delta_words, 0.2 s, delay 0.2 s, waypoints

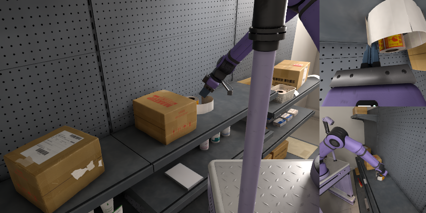R 198 455 1142, -54 82 19, -32 0 -95, 0. Camera 517, -3 41 91, 100 6 0

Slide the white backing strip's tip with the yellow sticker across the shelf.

R right 22 away 20 tipaway 0
